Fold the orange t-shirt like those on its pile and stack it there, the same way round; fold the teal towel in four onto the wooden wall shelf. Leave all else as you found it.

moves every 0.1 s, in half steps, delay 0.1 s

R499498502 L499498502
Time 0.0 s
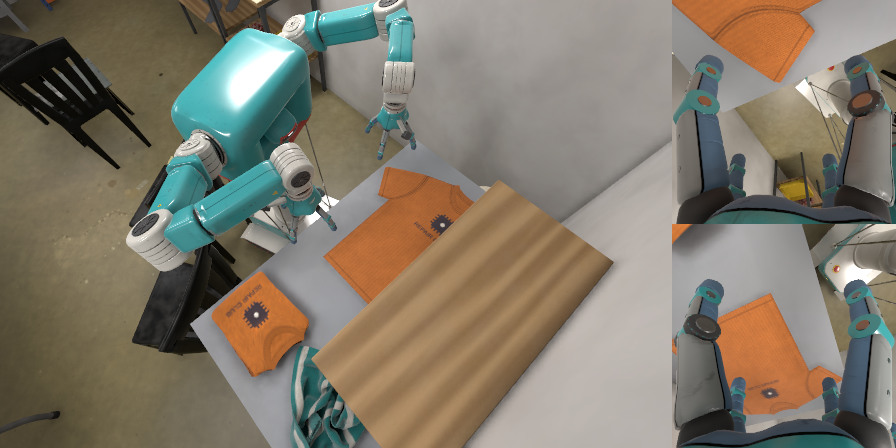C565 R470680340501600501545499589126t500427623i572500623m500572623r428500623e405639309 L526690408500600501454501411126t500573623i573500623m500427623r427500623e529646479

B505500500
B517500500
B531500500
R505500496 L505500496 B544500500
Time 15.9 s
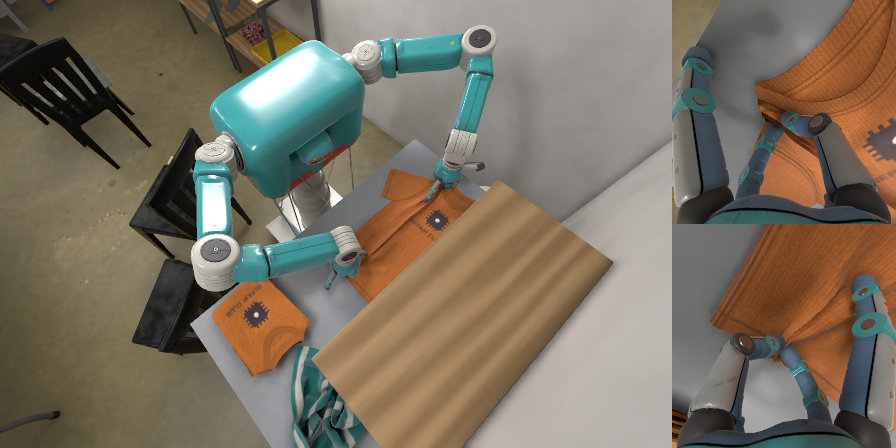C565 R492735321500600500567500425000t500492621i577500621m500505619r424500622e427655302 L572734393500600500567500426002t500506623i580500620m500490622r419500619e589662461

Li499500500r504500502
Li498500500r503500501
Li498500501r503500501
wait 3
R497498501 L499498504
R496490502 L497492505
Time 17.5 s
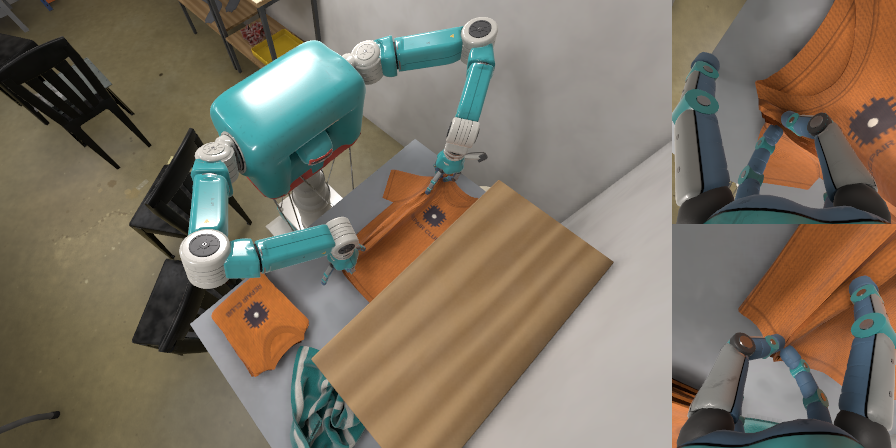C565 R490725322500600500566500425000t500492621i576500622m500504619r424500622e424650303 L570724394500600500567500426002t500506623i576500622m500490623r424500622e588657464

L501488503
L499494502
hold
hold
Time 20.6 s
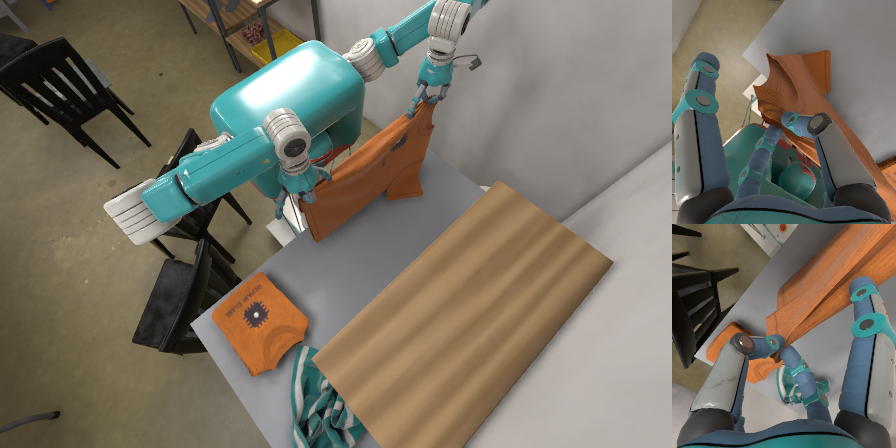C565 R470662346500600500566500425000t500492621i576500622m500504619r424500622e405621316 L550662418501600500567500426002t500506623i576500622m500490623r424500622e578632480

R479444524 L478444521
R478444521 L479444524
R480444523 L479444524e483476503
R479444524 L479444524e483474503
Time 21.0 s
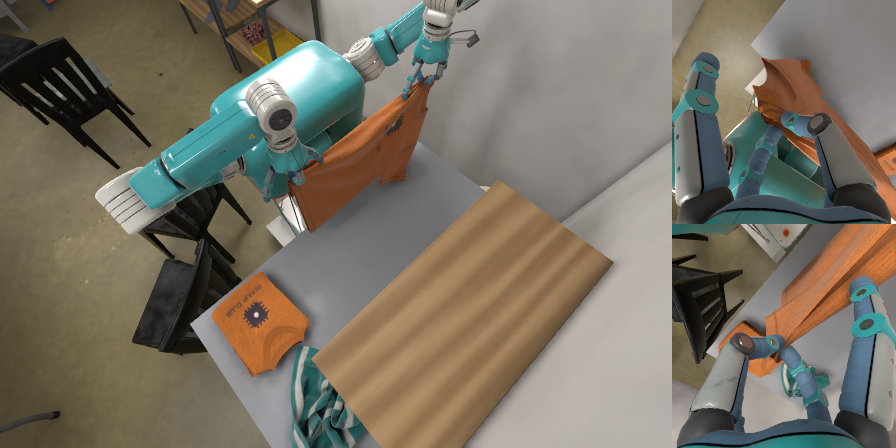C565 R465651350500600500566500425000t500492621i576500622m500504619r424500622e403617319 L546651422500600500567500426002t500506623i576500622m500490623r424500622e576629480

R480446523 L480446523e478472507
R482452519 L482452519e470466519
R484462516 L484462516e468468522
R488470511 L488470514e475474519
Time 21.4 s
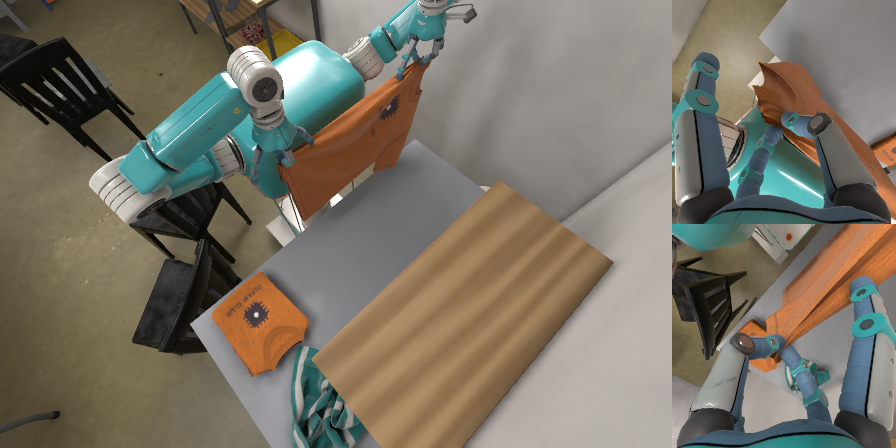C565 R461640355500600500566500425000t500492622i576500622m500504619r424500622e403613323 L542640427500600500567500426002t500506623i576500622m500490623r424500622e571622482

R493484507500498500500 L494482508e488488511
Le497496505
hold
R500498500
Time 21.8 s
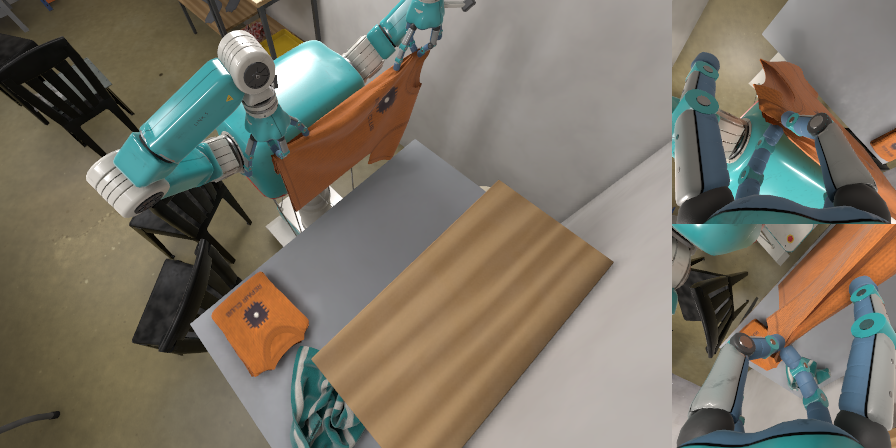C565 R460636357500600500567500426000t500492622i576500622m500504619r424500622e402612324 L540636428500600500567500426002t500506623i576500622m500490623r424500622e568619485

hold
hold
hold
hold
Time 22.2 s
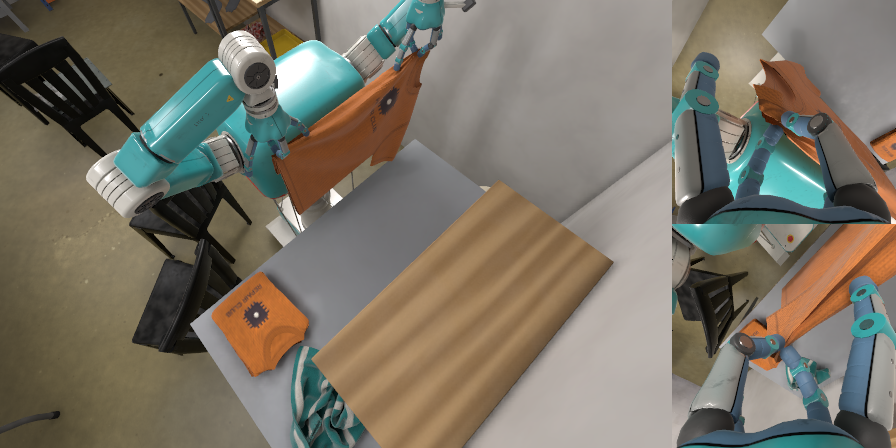C565 R460636356500600500567500426000t500492622i576500622m500504619r424500622e402612324 L540636428500600500567500426002t500506623i576500622m500490623r424500622e568619485

hold
hold
hold
hold
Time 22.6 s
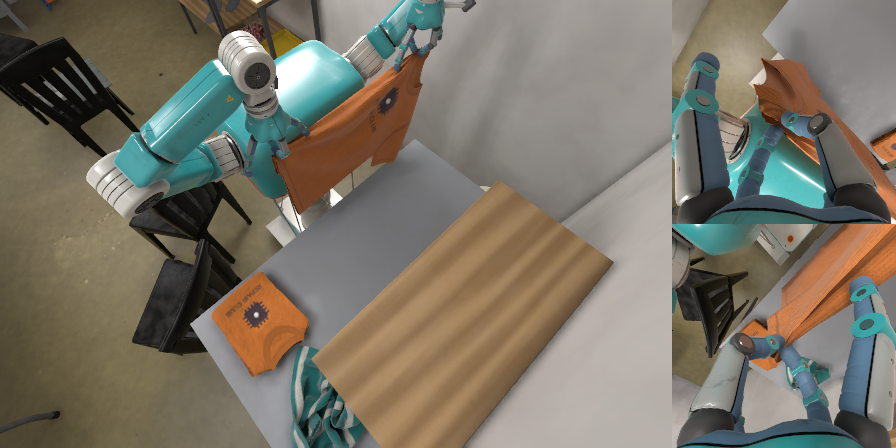C565 R460636356500600500567500426000t500492622i576500622m500504619r424500622e402612324 L540636428500600500567500426002t500506623i576500622m500490623r424500622e568619485

hold
hold
hold
hold
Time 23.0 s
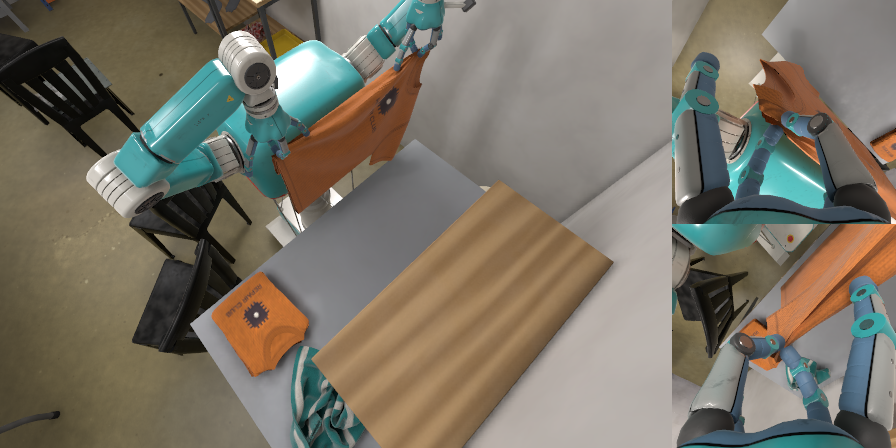C565 R460636356500600500567500426000t500492622i576500622m500504619r424500622e402612324 L540636428500600500567500426002t500506623i576500622m500490623r424500622e568619485

hold
hold
hold
hold
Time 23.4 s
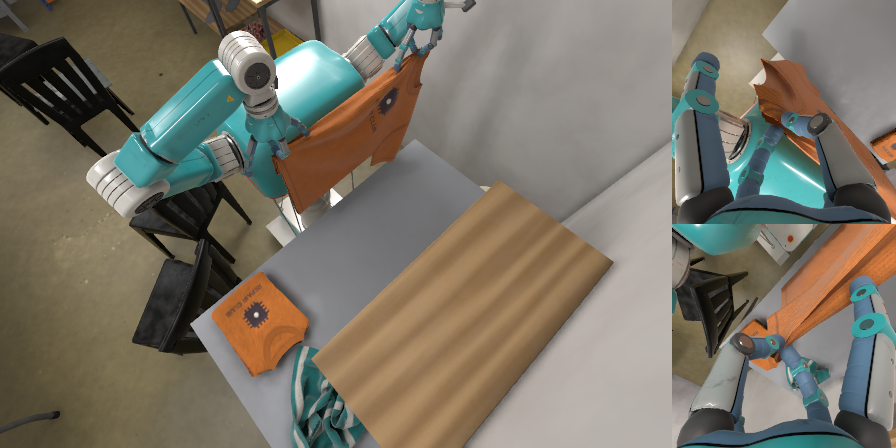C565 R460636356500600500567500426000t500492622i576500622m500504619r424500622e402612324 L540636428500600500567500426002t500506623i576500622m500490623r424500622e568619485

R499500502 L499500502
R496510502 L496510502
R494522505 L494524505
R493536507 L492538509
R492548509 L492548509
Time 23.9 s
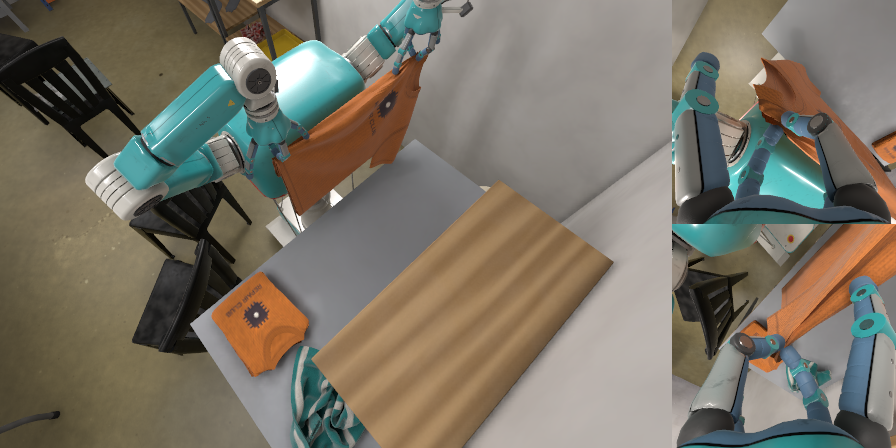C565 R459641357500600500567500426000t500492622i576500622m500504619r424500622e401613323 L539641429500600500567500426002t500506623i576500622m500490623r424500622e569621487

R492554509e484512492 L493556507
R494556505e484512492 L494558505
R498556503 L495556504
R500554500 L497554501
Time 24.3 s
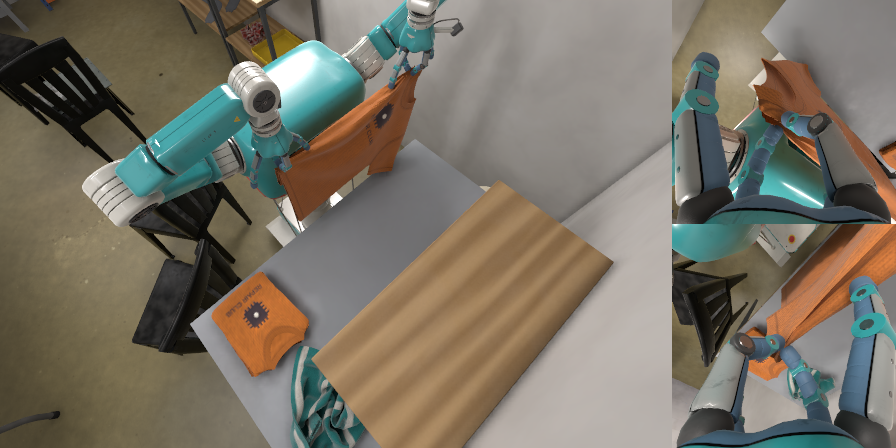C565 R458654358500600500567500426000t500492622i576500622m500504619r424500622e398616321 L538654430500600500567500426002t500506623i576500622m500490623r424500622e571625490

R503550495 L503552495
R507550493 L508550491
R512548486 L513548487
R517548482 L517546482e506508499
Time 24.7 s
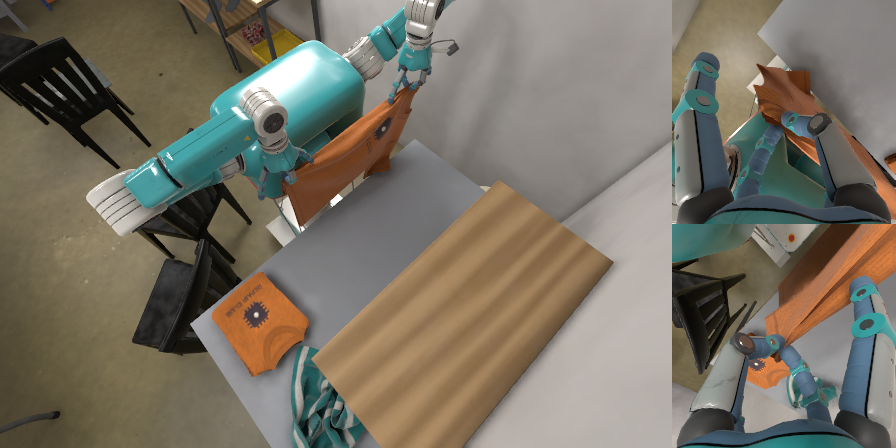C565 R459664357500600500567500426000t500492622i576500622m500504619r424500622e399619319 L539664429500600500567500426002t500506623i576500622m500490623r424500622e572628491

R520546477 L520546477
R522544474 L522546474
R526544472 L526546472
R529544469e516516487 L529544469
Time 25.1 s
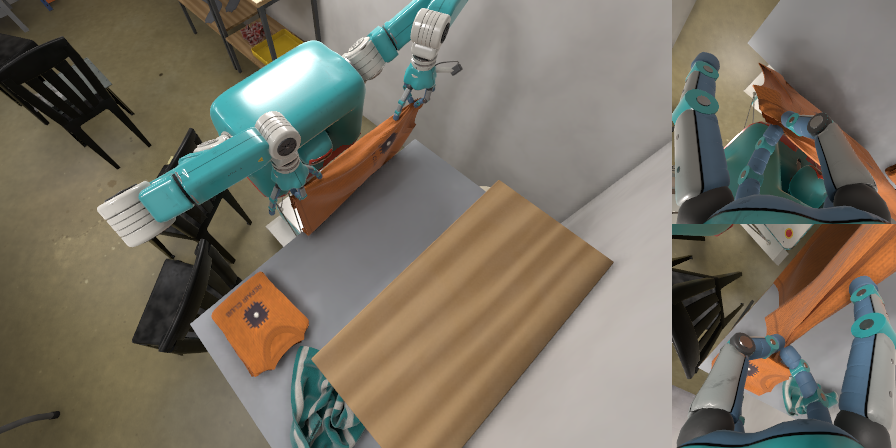C565 R464674352500600500567500426000t500492622i576500622m500504619r424500622e402623315 L544675424500600500567500426002t500506623i576500622m500490623r424500622e574630490

R531544465 L532542466
R534542465 L535542463
R536542461 L536542461
R538540458 L537540460
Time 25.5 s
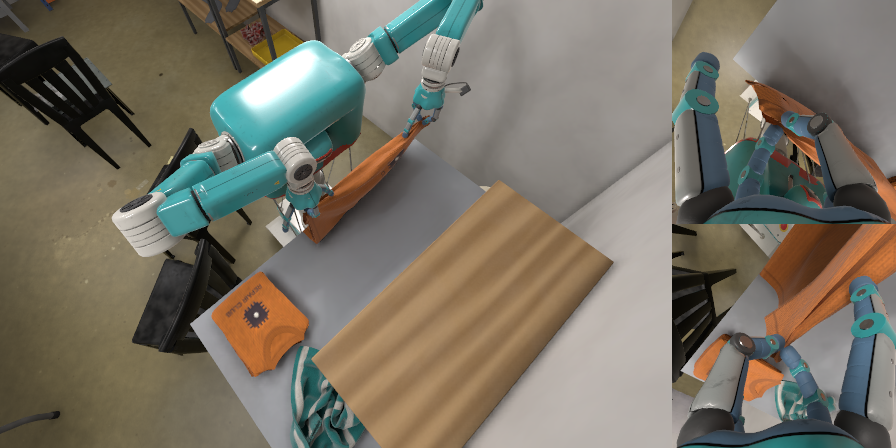C565 R471684344500600500567500426000t500492622i576500622m500504619r424500622e406627312 L551685416499600500567501426002t500506623i576500622m500490623r424500622e577632484

R538540458 L538540458499500497500
R538540458 L541540458
R539540457 L541540458
R539538457e527520492 L541538458e509510465
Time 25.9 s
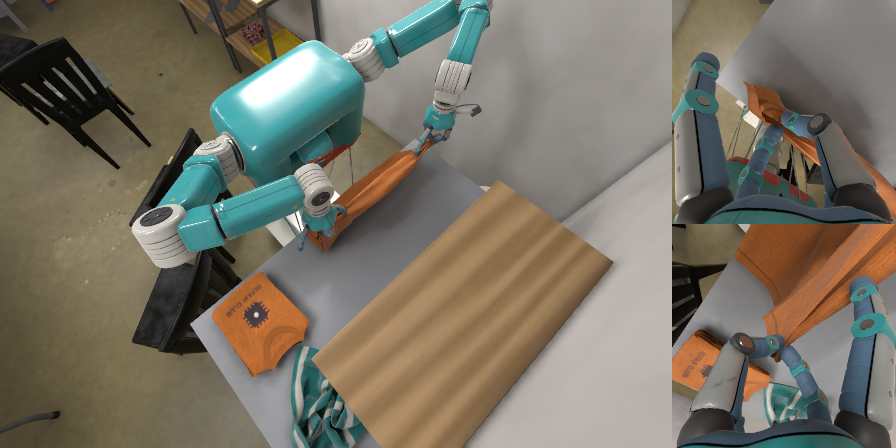C565 R479694335500600500567500426000t500492622i576500622m500504619r424500622e412633308 L559694407500600500567500426002t500506623i576500622m500490623r424500622e580635477

R539538457 L539538457
R539536457 L539536457
R538538458 L540538459
R537538460 L540538459
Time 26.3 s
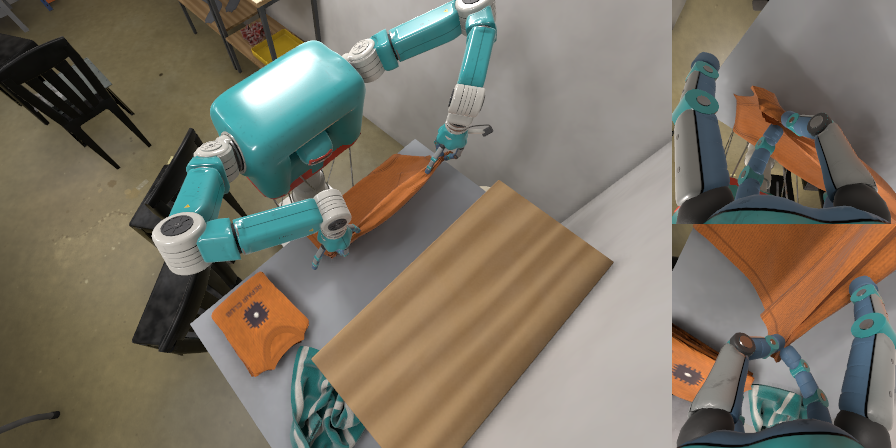C565 R488702325500600500567500426000t500492622i576500622m500504619r424500622e418638306 L568702397500600500567500426002t500506623i576500622m500490623r424500622e582638469

R536536461 L536536461
R536536461 L535536463
R535536463 L535536463
R534536465 L535538463
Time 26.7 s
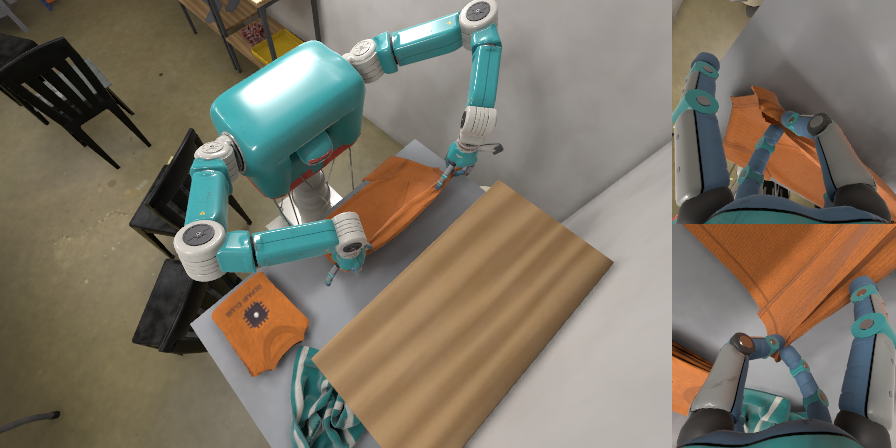C565 R497712315500600500567500426000t500492622i576500622m500504619r424500622e426646305 L577712387500600500567500426002t500506623i576500622m500490623r424500622e584644458

R532536464e529524500 L532538464
R532536464e532524503 L532536464
R535532463e534526504 L535532463
R536530461e534532504 L538530463
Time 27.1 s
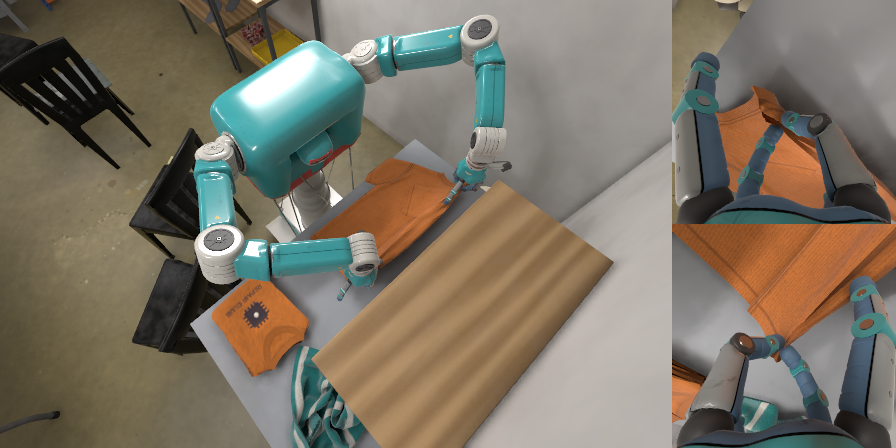C565 R504720307500600500567500426000t500492622i576500622m500504619r424500622e433651305 L584721379500600500567500426002t500506623i576500622m500490623r424500622e585650450

R537526460501502498500e537532506 L537526460
R537522460e538530509 L537522460
R537518460e540526513 L537518460
R540516459 L540516459
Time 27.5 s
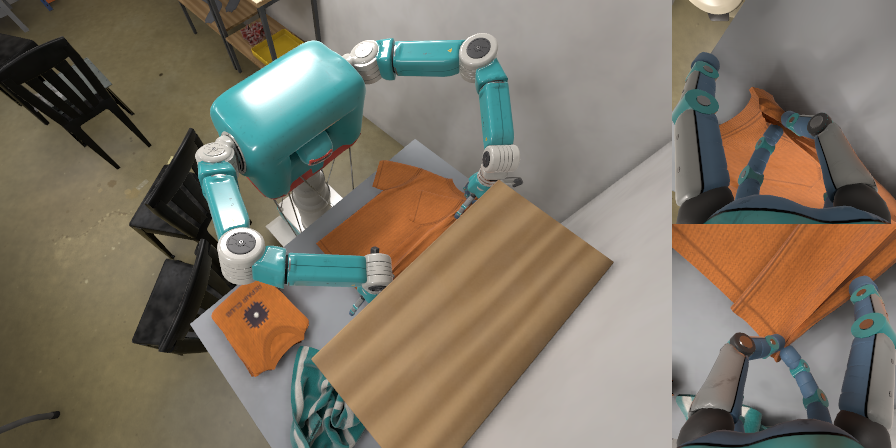C565 R511725299500600500566500425000t500492622i576500622m500504619r424500622e439656306 L591726371500600500567500426002t500506623i576500622m500490623r424500622e584654443

R541518458 L541516458
R542514456 L540514455
R538510458 L538512458
R536506461 L536508461
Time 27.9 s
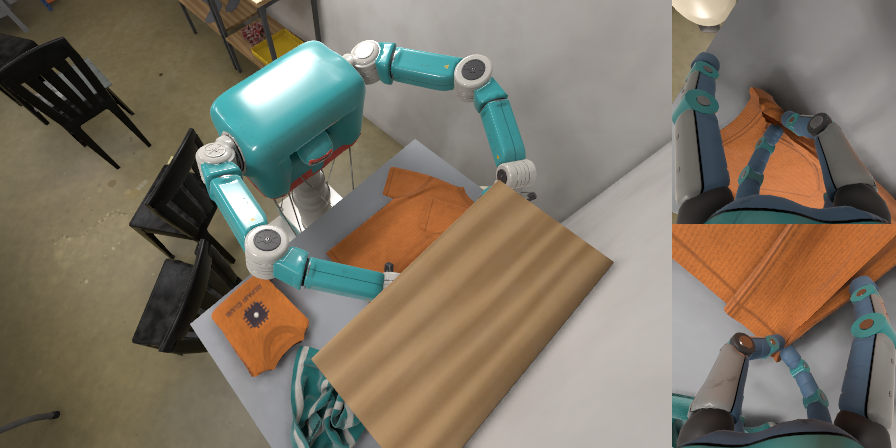C565 R520730290500600500567500425000t500492622i576500622m500504619r424500622e450663311 L600730361500600500567500426002t500506623i576500622m500490623r424500622e581661432

R530504470 L530502470
R520502477500500500500 L522500479
R509498487 L512498489
R502496497
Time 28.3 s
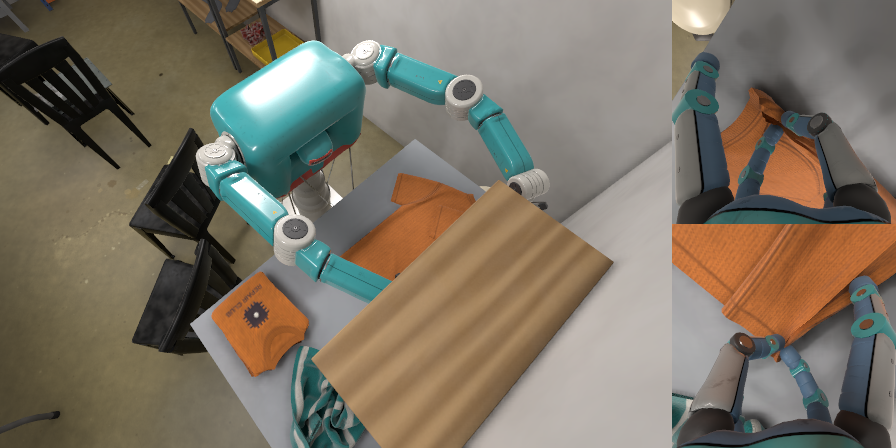C565 R526731283500600501567501426000t500492622i576500622m500504619r424500622e465672322 L606731355500600500567500426002t500506623i576500622m500490623r424500622e574668420

hold
R500496500498500499500
hold
hold
R497496501
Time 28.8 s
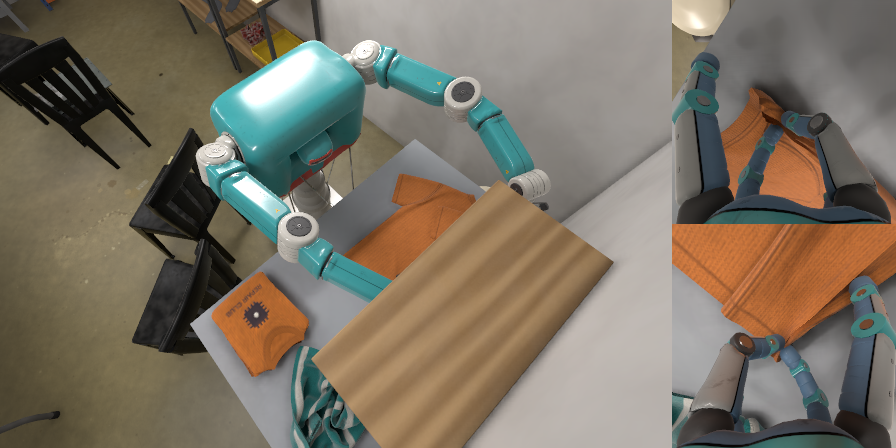C565 R526731283500600500567500426000t500492622i576500622m500504619r424500622e465672322 L606731355500600500567500426002t500506623i576500622m500490623r424500622e574668420

hold
hold
Rt500521484i502500499m500475478r498500499 Lt500476480i502500499m500533471r498500499
Rt500505494i510500495m500493493r490500495 Lt500494492i510500494m500514488r490500495
Rt500487501i515500491m500515503r482500489 Lt500514499i515500491m500491499r484500491
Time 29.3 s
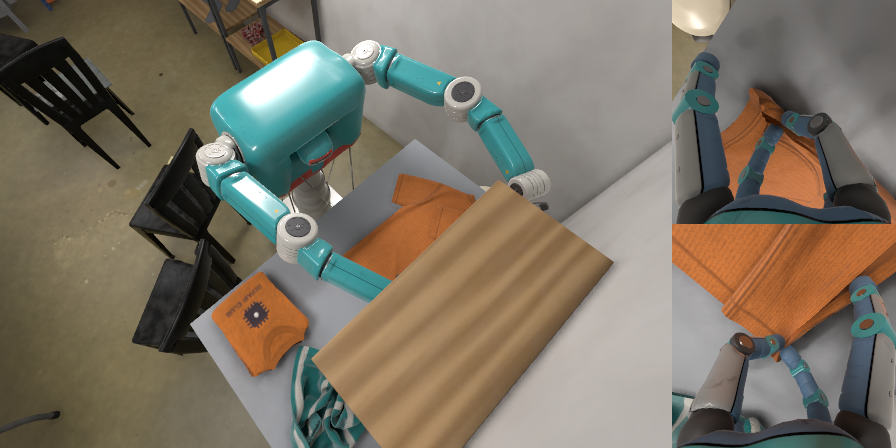C565 R526731283500600500567500426000t500492622i576500622m500504619r424500621e464672322 L606731355500600500567500426002t500506623i576500622m500490623r424500622e574668420

Rt500482502i516500489m500523505r484500490 Lt500520500i512500493m500483501r486500491
Rt500481503m500525506 Lt500520501i511500492m500480503r490500492
Rt500491501i507500494m500514503r495500495 Lt500511501i508500494m500487502r493500494
Rt500498500m500505501 Lt500503501m500496501
